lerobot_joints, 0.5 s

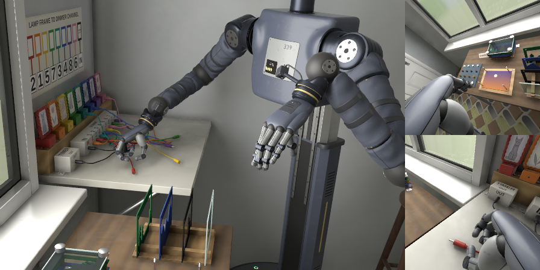R joints -18 53 -10 112 29 -35 66, 450 -315 27, 20 46 -86, 92 -39 0, 7, tips 18 31 106, 18 64 108, 6 44 74, -10 40 66, -21 39 60. L joints 17 45 2 139 45 -107 33, 423 292 260, 0 0 -100, -100 0 0, 96, tips 15 12 123, 21 -106 124, 4 -106 125, -13 -107 122, -28 -104 102. Torso joints 754. Base. Camera 1150 934 646, -59 -74 -34, -79 61 5
{"right_j1.pos": -17.7, "right_j2.pos": 53.0, "right_j3.pos": -9.7, "right_j4.pos": 112.4, "right_j5.pos": 29.1, "right_j6.pos": -35.2, "right_j7.pos": 66.3, "right_grip.pos": 8, "right_thumb_x.pos": 17.6, "right_thumb_y.pos": 31.3, "right_thumb_z.pos": 106.0, "right_index_x.pos": 17.7, "right_index_y.pos": 63.5, "right_index_z.pos": 107.8, "right_middle_x.pos": 6.4, "right_middle_y.pos": 43.7, "right_middle_z.pos": 74.1, "right_ring_x.pos": -9.6, "right_ring_y.pos": 39.9, "right_ring_z.pos": 65.9, "right_little_x.pos": -20.9, "right_little_y.pos": 38.9, "right_little_z.pos": 59.8, "left_j1.pos": 17.1, "left_j2.pos": 44.6, "left_j3.pos": 1.9, "left_j4.pos": 139.2, "left_j5.pos": 44.7, "left_j6.pos": -107.3, "left_j7.pos": 32.8, "left_grip.pos": 100, "left_thumb_x.pos": 15.1, "left_thumb_y.pos": 12.0, "left_thumb_z.pos": 123.1, "left_index_x.pos": 21.1, "left_index_y.pos": -105.7, "left_index_z.pos": 124.2, "left_middle_x.pos": 4.0, "left_middle_y.pos": -106.2, "left_middle_z.pos": 125.3, "left_ring_x.pos": -12.5, "left_ring_y.pos": -106.9, "left_ring_z.pos": 121.5, "left_little_x.pos": -28.1, "left_little_y.pos": -104.4, "left_little_z.pos": 102.2, "t1.pos": 753.9, "forward.pos": 0.0, "left.pos": 0.0, "turn_left.pos": 0.0}

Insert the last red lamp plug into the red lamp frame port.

{"right_j1.pos": -14.4, "right_j2.pos": 45.4, "right_j3.pos": -12.5, "right_j4.pos": 108.7, "right_j5.pos": 22.8, "right_j6.pos": -36.6, "right_j7.pos": 66.3, "right_grip.pos": 8, "right_thumb_x.pos": 17.6, "right_thumb_y.pos": 30.9, "right_thumb_z.pos": 106.5, "right_index_x.pos": 17.5, "right_index_y.pos": 63.2, "right_index_z.pos": 107.6, "right_middle_x.pos": 6.0, "right_middle_y.pos": 43.6, "right_middle_z.pos": 74.1, "right_ring_x.pos": -9.6, "right_ring_y.pos": 40.0, "right_ring_z.pos": 65.9, "right_little_x.pos": -20.6, "right_little_y.pos": 38.8, "right_little_z.pos": 59.8, "left_j1.pos": 17.1, "left_j2.pos": 44.6, "left_j3.pos": 1.8, "left_j4.pos": 139.2, "left_j5.pos": 44.7, "left_j6.pos": -107.4, "left_j7.pos": 32.8, "left_grip.pos": 100, "left_thumb_x.pos": 15.1, "left_thumb_y.pos": 12.0, "left_thumb_z.pos": 123.1, "left_index_x.pos": 21.1, "left_index_y.pos": -105.7, "left_index_z.pos": 124.2, "left_middle_x.pos": 4.0, "left_middle_y.pos": -106.2, "left_middle_z.pos": 125.3, "left_ring_x.pos": -12.5, "left_ring_y.pos": -106.9, "left_ring_z.pos": 121.5, "left_little_x.pos": -28.1, "left_little_y.pos": -104.4, "left_little_z.pos": 102.2, "t1.pos": 754.0, "forward.pos": 0.0, "left.pos": 0.0, "turn_left.pos": 0.0}
